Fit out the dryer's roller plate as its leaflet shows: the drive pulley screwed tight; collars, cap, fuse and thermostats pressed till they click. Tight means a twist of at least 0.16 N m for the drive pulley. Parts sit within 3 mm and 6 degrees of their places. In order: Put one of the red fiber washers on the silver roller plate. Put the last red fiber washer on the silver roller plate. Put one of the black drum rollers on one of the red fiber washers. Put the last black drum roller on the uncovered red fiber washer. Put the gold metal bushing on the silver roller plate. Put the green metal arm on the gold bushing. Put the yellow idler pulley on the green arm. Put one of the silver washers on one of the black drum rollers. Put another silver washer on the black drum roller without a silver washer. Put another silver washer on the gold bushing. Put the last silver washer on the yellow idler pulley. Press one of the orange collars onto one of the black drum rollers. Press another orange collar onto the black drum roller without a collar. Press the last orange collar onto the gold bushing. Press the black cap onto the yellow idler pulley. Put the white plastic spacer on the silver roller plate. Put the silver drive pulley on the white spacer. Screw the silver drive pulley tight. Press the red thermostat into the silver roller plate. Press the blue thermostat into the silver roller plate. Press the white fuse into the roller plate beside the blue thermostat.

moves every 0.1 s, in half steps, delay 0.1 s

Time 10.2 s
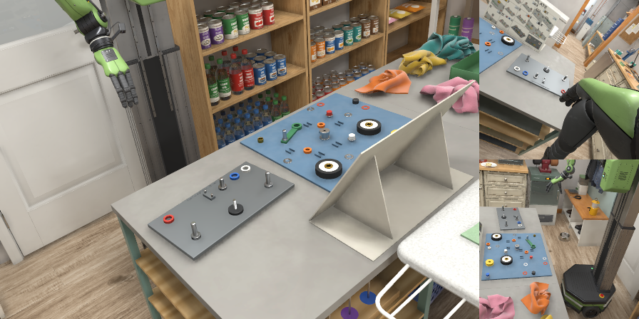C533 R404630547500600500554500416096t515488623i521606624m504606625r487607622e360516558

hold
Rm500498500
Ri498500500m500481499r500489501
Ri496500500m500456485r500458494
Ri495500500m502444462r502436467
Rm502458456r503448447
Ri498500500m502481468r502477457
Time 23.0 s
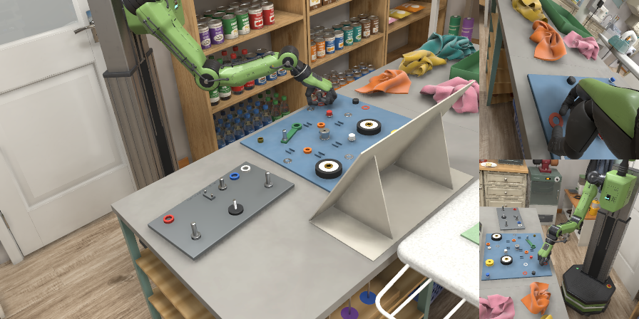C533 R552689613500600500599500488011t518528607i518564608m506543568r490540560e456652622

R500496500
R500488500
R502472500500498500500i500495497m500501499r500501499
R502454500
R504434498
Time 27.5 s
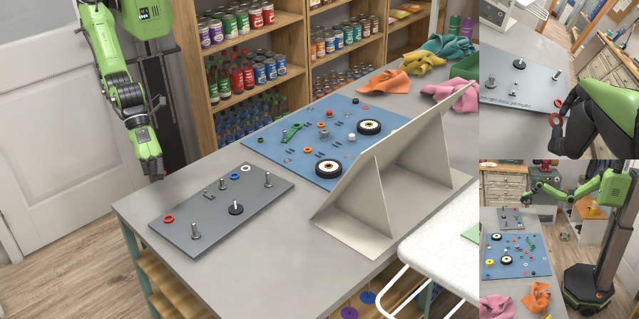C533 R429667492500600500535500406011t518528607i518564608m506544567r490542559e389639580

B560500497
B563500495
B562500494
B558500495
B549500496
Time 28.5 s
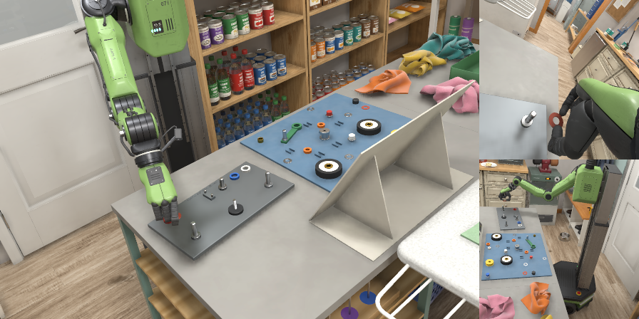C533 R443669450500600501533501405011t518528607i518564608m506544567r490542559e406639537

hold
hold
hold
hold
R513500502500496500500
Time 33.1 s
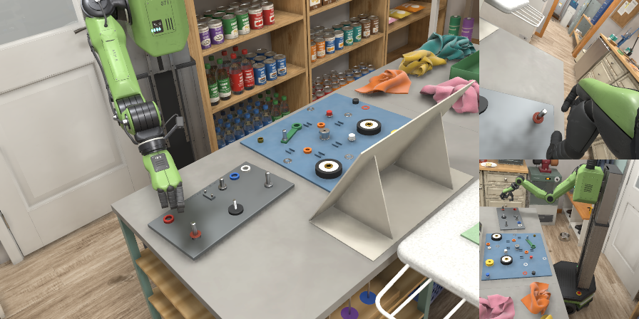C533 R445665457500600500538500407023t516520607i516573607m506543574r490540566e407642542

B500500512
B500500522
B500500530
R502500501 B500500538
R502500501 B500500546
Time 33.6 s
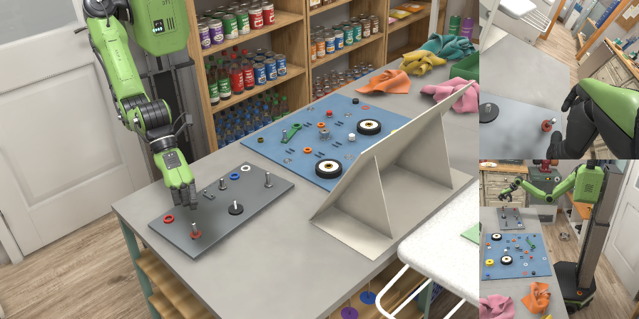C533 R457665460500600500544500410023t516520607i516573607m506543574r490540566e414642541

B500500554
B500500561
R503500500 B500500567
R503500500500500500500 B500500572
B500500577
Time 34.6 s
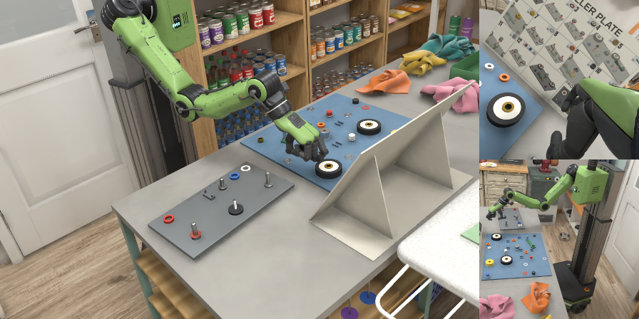C533 R530665497500600500580500440023t516520607i516573607m506543574r490540566e453642549

B500500587
B500500585
B500500582
B500500579
B500500575
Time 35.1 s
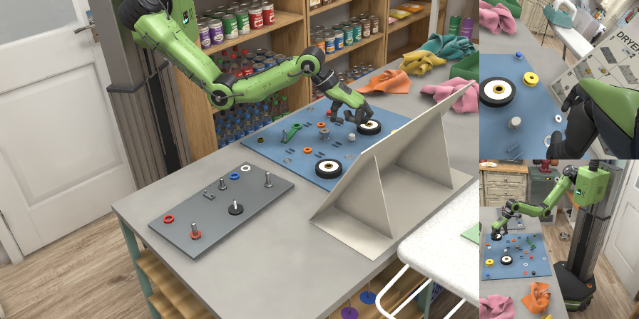C533 R567665542500600500595500470023t516520607i516573607m506543574r490540566e479642567

B500500570
B500500563
R498498500 B500500557
B500500550
B500500543
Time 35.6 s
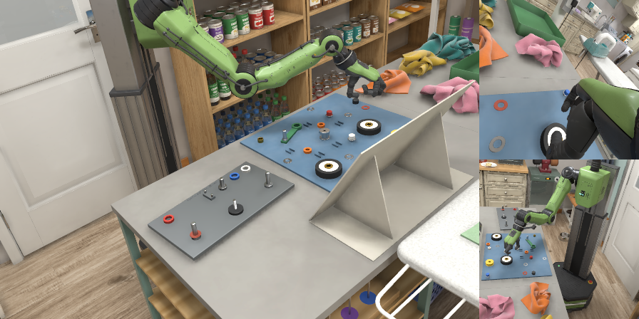C533 R583665579500600500600500493023t516520607i516573607m506543574r490540566e491642582

R500500500 B500500534
R500500498 B500500525
B500500516
R499500498 B500500508
hold
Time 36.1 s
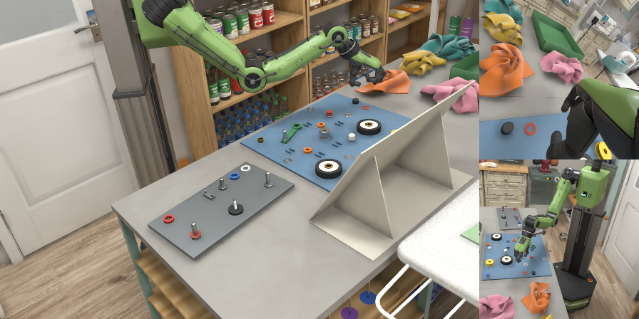C533 R587665595500600500600500503023t516520607i516573607m506543574r490540566e495642588

hold
hold
R503528509500498500500
R507560519500496500500
R507582519500494500500
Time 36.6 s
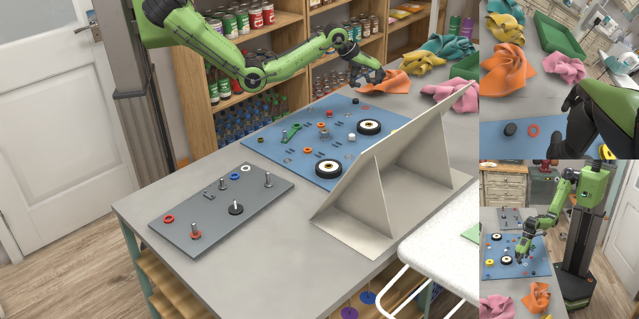C533 R588671597500600500600500504023t516520607i516573607m506543574r490540566e494643589

R506584514
R503574509
R501558504
R500536500
R500522500500500500500
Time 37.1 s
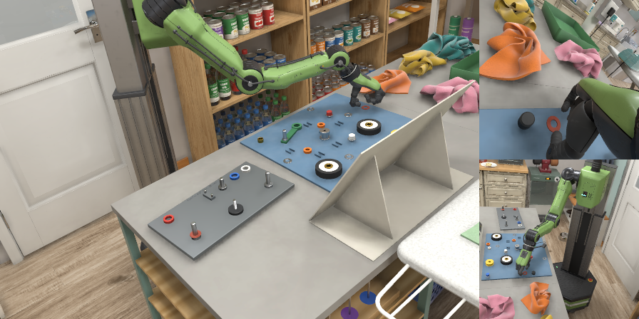C533 R588687599500600500600500506023t516520607i516573607m506543574r490540566e492645590

R499510502
hold
hold
hold
R500502500t501506500i501496501
hold
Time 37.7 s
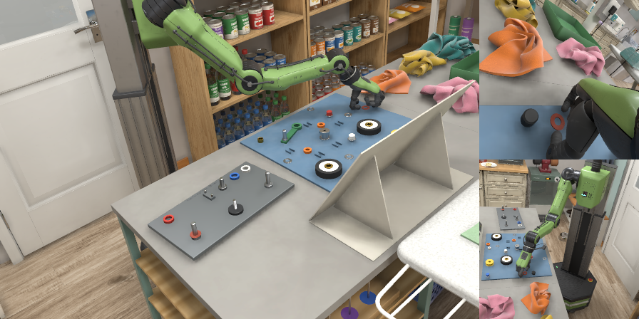C533 R588689599500600500600500506023t516520607i517573607m506543574r490540566e492645590

R500504500i501495501
Ri500495500
Ri500495500
Ri500495500
Rt500502500i500496501
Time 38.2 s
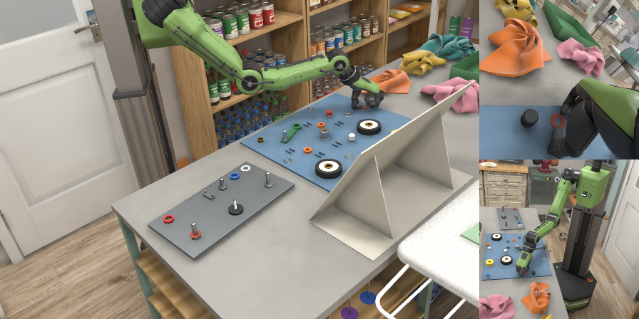C533 R589689599500600500600500506013t517526607i518565607m506543574r490540566e492645590

Rt500503500i500496501
Rt500500499i500499500
Rt500503498i500497498m500500498r500500498
Rt501504498i501496498m500500497r500500497
Rm500500497
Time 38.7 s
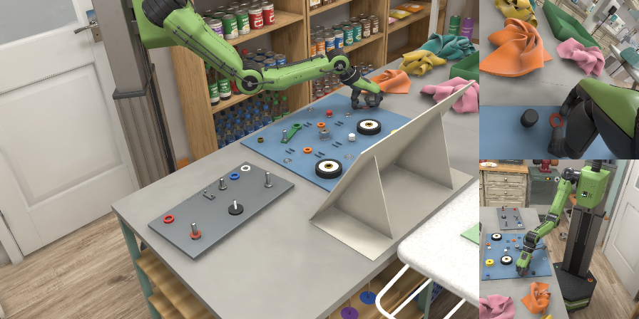C533 R589689599500600500600500506011t517527606i518563607m506543573r490540565e492645590

Rm500500497r500500497
Rm500500497r500500497
Rm500500497
Rm500500497r500500497
hold
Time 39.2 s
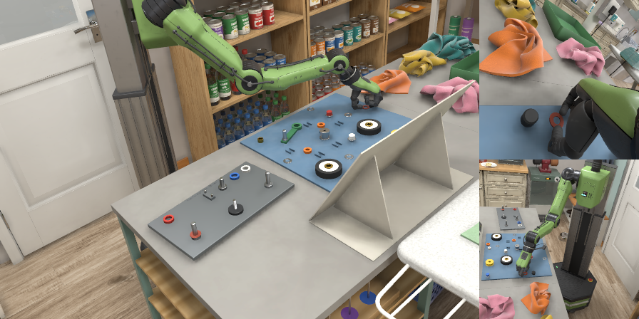C533 R588689599500600500600500506011t518528607i518564608m506543568r490540561e492645590

R500494500t500503498m500500497r500501498
R500484500
R501460498498498499500t500502499m500501498r500501499
R501430498t499501499i500497499m500501501r500501500
R493414489500502500500r500500501
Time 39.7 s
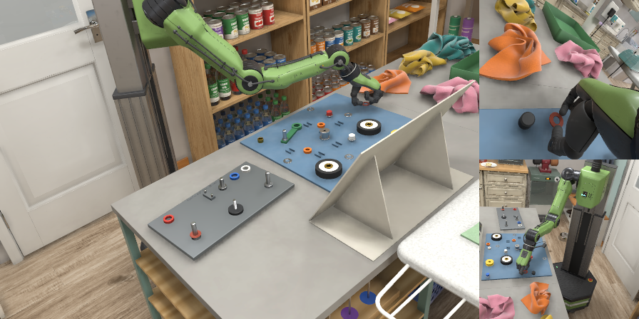C533 R588681599500600500600500507011t518528607i518564608m506544565r490542558e492644590

R476414470500510500500t500501499m500500503
R456438445500518500500i501496498r500500502
R439470423499526502500r500500501
R430494412499530502500
R427502409499534502500t500502499i501495498m500500499r500500499
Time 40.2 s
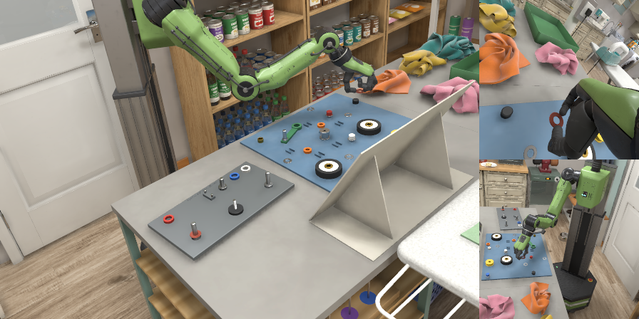C533 R577668584500600500599500490011t518528607i518564608m506544568r490542560e486649581

R427502409499536502500m500500498
R429500410499538502500r500501498
R432500413500540500500m500500498
R435502416500540500500
R440502422499540502500
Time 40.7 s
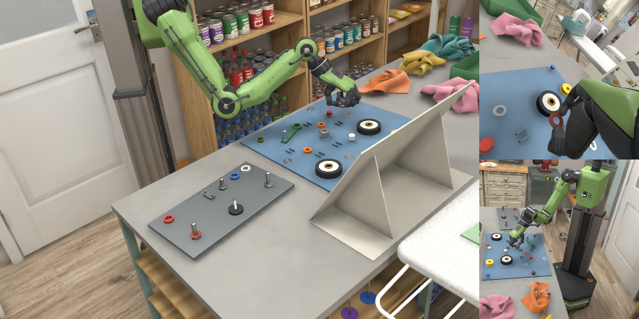C533 R559668562500600500590500457011t518528607i518564608m506544565r490543558e471654564

R443500425499540502500
R446500430499538502500
R449500435499538502500
R451498440500538500500t499501498i500497498
R455498443500538500500i500497499m500500501r500499501
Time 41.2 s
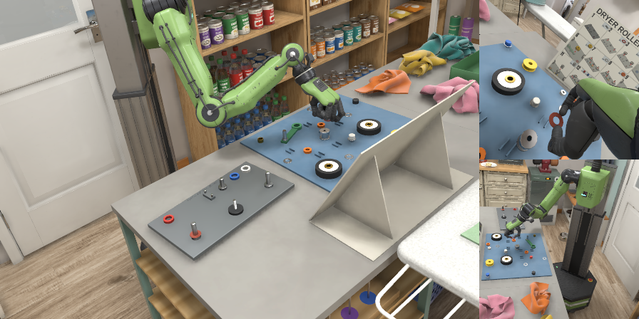C533 R545668545500600500570500429011t517528607i518564608m506544565r490543558e462652549

R467500457499530502500m500500502r500499502
R484500478499516502500
R495500494t500501500m500500502
hold
hold
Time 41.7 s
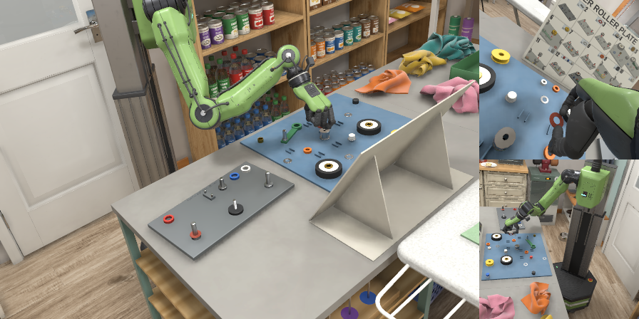C533 R541668539500600500560500420011t517528607i518564608m506544567r490542560e460651545

B500500496
B500500485
B500500468
R499500498 B500500452
R497500497 B500500439
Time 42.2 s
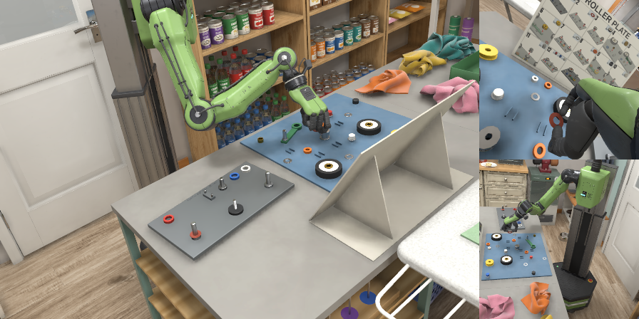C533 R534668530499600500553500415011t517528607i518564608m506544568r490542560e453651542

B500500431
B500500427
B500500428
B500500434
B500500443
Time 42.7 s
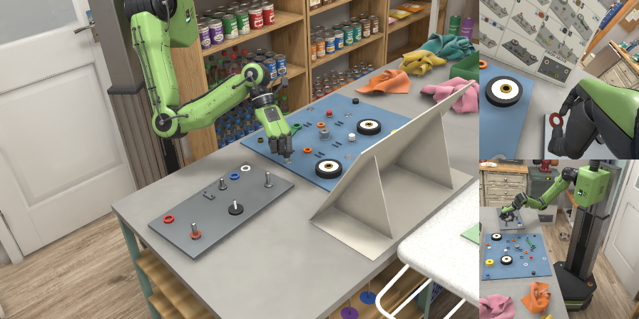C533 R505668504499600500531500405011t517528607i518564608m506544568r490542560e430651535

B500500456
B500500472
B500500489
R502498502
hold
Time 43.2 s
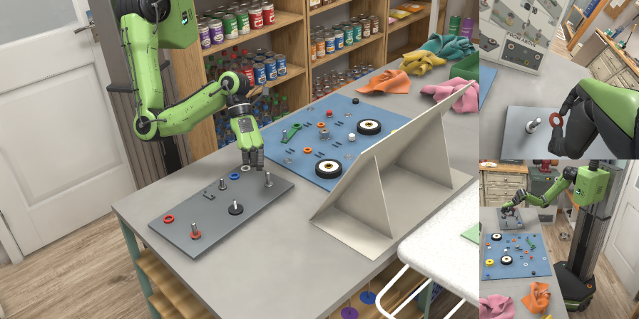C533 R493668496499600500522500402011t517528607i518564608m506544568r490542560e422651535

hold
hold
R502500500
R512504502500494500500
R525508505500486498500
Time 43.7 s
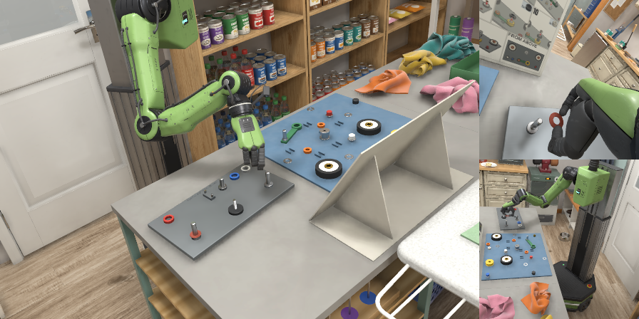C533 R494668497499600500523500403011t517528607i518564608m506544568r490542560e422651535

R525518503500484498500
R516524502500488500500
R508532501500492500500
R502534502500492500500
R500534500500494500500
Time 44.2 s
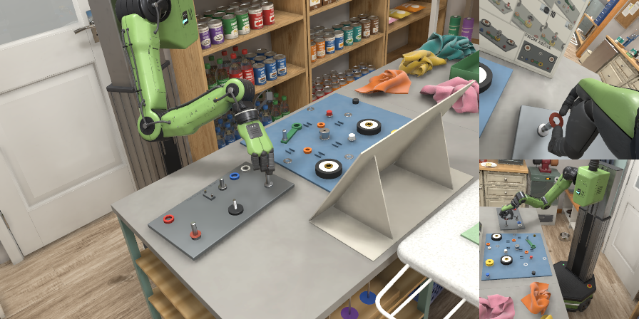C533 R499674497500600500533500406011t517528607i518564608m506544568r490542560e423652537

R500534500500494500500
R502534500500494498500
R500534500500494498500
R500528500500494500500
R500522500500496500500
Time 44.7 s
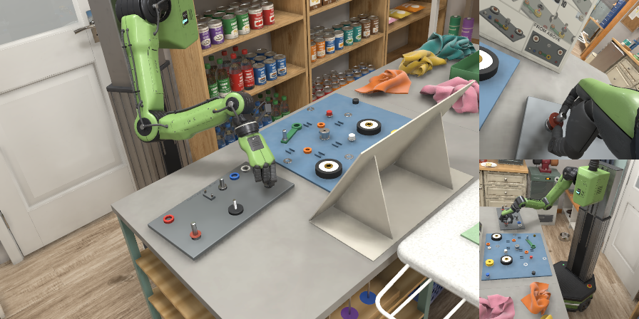C533 R499683497500600500538500408011t517528607i518564608m506544568r490542560e420654540

hold
hold
hold
hold
Rt500500499i500499500
Rt500499500i500501500
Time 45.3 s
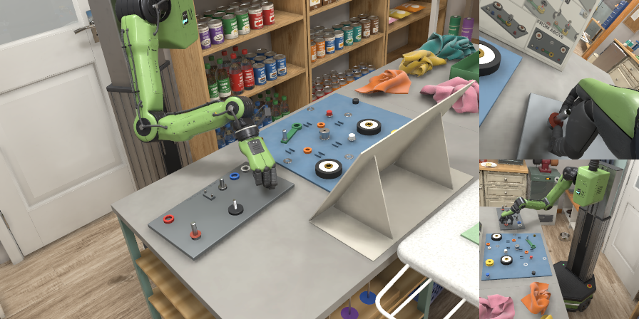C533 R499685497500600500539500408011t517528607i518564608m506544568r490542560e419654541

Rt500497500i500502500
Rt500496501i500504500
Rt499495500i499507500m500500503r500499503
Rm500499505r500499504
Rr500499505
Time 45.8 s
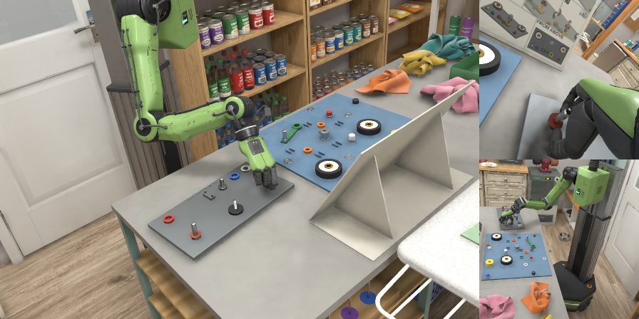C533 R499685497500600500539500408019t517523607i517569608m506544569r490541561e419654541

Rm500500503
Rm500500502r500500502
R500498502r500500501
R500484502500502500500m500500501
R500466500500506500500
R500442500500510500500
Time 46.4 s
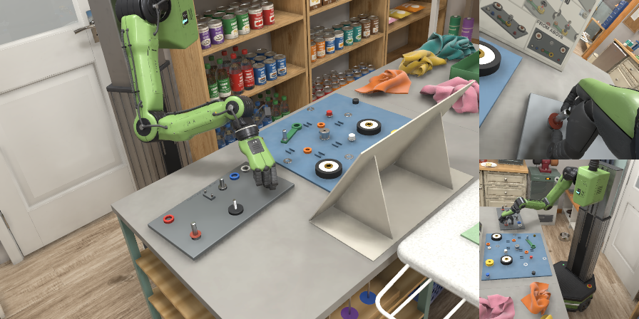C533 R499684497500600500539500408021t516522607i517571608m506543574r490540566e420654540

R500428500500512500500
R502424500500512500500
R500432498500512500500
R500458500
R500484500
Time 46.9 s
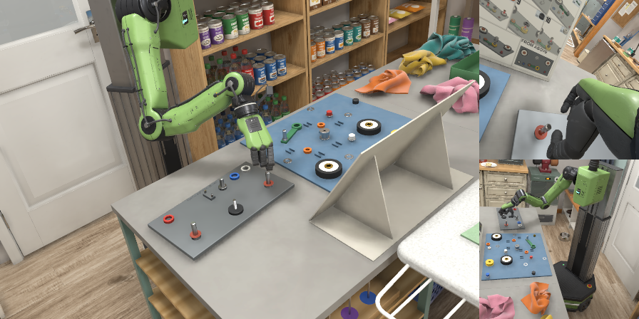C533 R499667497501600500529500404021t516522607i517571608m506543574r490540566e425651536

hold
hold
hold
Rt501498503i500504505m500500504
Rt501490513i501514514m499505523
Rt503477517i503526516m498528544
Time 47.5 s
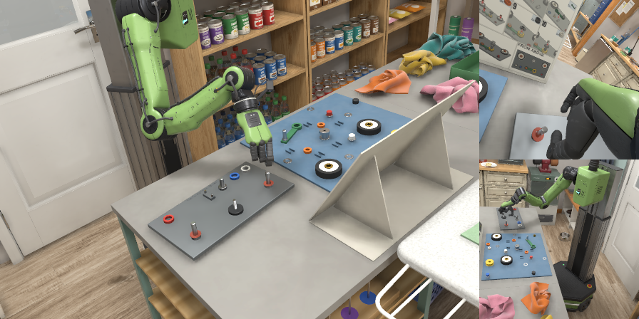C533 R499665497500600500528500404023t517521609i516574611m506543577r490540566e426650535

Rt498470512i504527510m499552544
Rt499477504i505516503m499555527
Rt497489500i505506500m502538508
Rt499495499i503503499m502517500
hold
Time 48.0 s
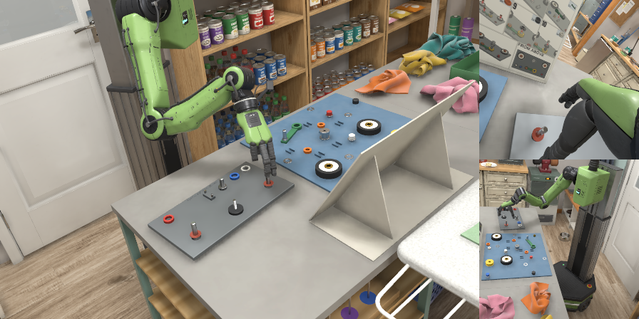C533 R499665497500600500528500404096t515489623i523604625m506604625r490540566e426651535

Rm501502500
R504500501500498500500t500505501i501497500m500495500
R529500506500486500500t500505501i501497500
R560500511500472500500t500505501m500495500
R580500514500464500500t500505500m500496500
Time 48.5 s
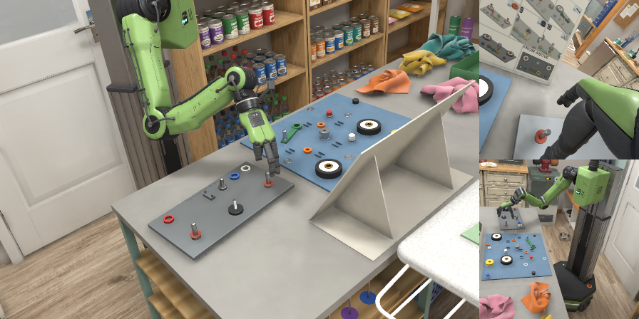C533 R502665498500600500535500406092t515492624i524596627m506601625r490540566e428651536

R591498517500464500500
R597498518500462500500t500502500i500504498
R601500519500464500500t500504501i500506498m500498500
R601500519500466500500t500511501i500502499m500494500r500500498
R591500519500472498500t500499500i500504498m500499500r500500501
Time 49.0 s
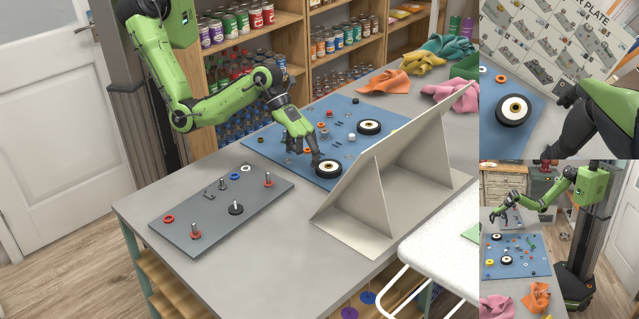C533 R529665502499600500565501424081t515500625i523596627m506596625r490540565e451648544

R556500513500482498500i500504498m500501500r500500501
R521500505
hold
Ri501504498
R502504504i501505498
